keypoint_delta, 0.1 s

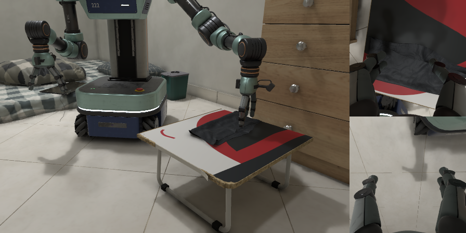R -543 262 1091, 0 100 0, 99 0 -11, 126, tips 0 -75 146, 12 74 147, -12 74 147. L 251 312 865, 1 100 1, -47 2 -88, 92, tips 0 55 145, 12 -54 147, -12 -53 147. Camera 559, 0 34 94, 100 0 0

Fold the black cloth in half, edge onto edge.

R500500500500500500500500500 L501520500498499495502499503t500500500i500500500m500500500
